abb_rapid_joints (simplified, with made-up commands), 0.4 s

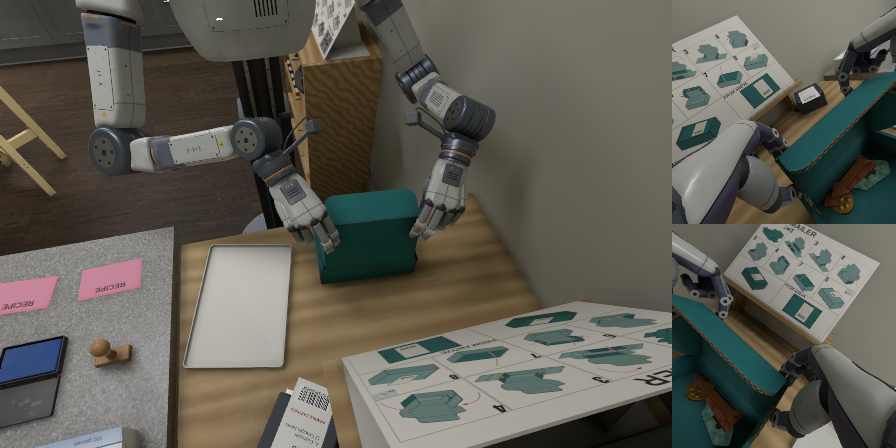R joints 33 16 -59 109 5 -68 55, 518 68 172, 19 27 -95, 93 26 26, 37, tips 12 20 124, 23 72 126, 6 72 126, -10 40 66, -22 39 59. L joints 6 32 2 108 58 -64 -13, 533 259 172, 14 -29 -95, -88 40 -26, 37, tips 12 -20 125, 24 -72 125, 6 -72 125, -10 -40 66, -22 -40 59. Torso joints 886. Base. Camera 899 -7 747, -57 15 -81, 23 97 2
T_ROB_R: MoveAbsJ [32.7,15.8,-58.6,108.8,4.6,-68.1,54.9], v10, fine, tool0;
T_ROB_R: g_MoveTo 36.8;
T_ROB_R: Set_thumb [12.0,20.3,124.4];
T_ROB_R: Set_index [23.3,72.2,125.6];
T_ROB_R: Set_middle [5.9,71.9,125.5];
T_ROB_R: Set_ring [-9.8,40.5,65.8];
T_ROB_R: Set_little [-21.6,39.4,59.2];
T_ROB_L: MoveAbsJ [5.8,32.2,1.6,108.5,58.4,-64.3,-13.4], v10, fine, tool0;
T_ROB_L: g_MoveTo 36.6;
T_ROB_L: Set_thumb [12.2,-20.4,124.6];
T_ROB_L: Set_index [23.7,-71.8,125.4];
T_ROB_L: Set_middle [6.5,-72.0,125.0];
T_ROB_L: Set_ring [-10.0,-40.0,66.2];
T_ROB_L: Set_little [-21.7,-39.5,59.2];
Set_torso [885.7];
Set_base [0.0,0.0,0.0];

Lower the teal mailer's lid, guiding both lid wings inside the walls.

T_ROB_R: MoveAbsJ [29.1,16.4,-61.3,110.5,-0.2,-67.3,57.8], v100, fine, tool0;
T_ROB_R: g_MoveTo 34.7;
T_ROB_R: Set_thumb [18.1,22.5,124.3];
T_ROB_R: Set_index [23.3,72.2,125.7];
T_ROB_R: Set_middle [5.5,71.3,125.5];
T_ROB_R: Set_ring [-9.8,40.4,65.5];
T_ROB_R: Set_little [-21.4,39.4,58.9];
T_ROB_L: MoveAbsJ [-1.0,32.0,3.5,111.0,58.9,-61.4,-15.4], v100, fine, tool0;
T_ROB_L: g_MoveTo 34.4;
T_ROB_L: Set_thumb [18.6,-22.9,124.8];
T_ROB_L: Set_index [23.7,-72.0,125.5];
T_ROB_L: Set_middle [6.5,-72.2,125.0];
T_ROB_L: Set_ring [-10.0,-40.0,65.6];
T_ROB_L: Set_little [-21.6,-39.4,59.1];
Set_base [0.1,0.1,0.0];
